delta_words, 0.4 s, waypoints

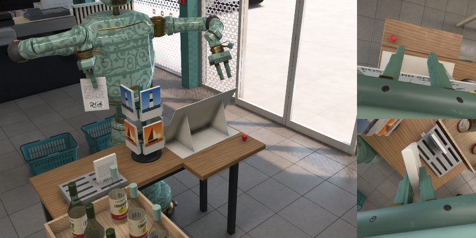R -373 553 1425, 14 99 0, 15 -2 -99, 12. L 214 632 1681, 28 88 -37, -81 0 -59, 40. Base. Camera 1772, -2 46 89, 100 3 0

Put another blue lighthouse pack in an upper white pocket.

R right 87 up 86 away 96 cw 19 close 4 L right 0 tipaway 0 B500500500
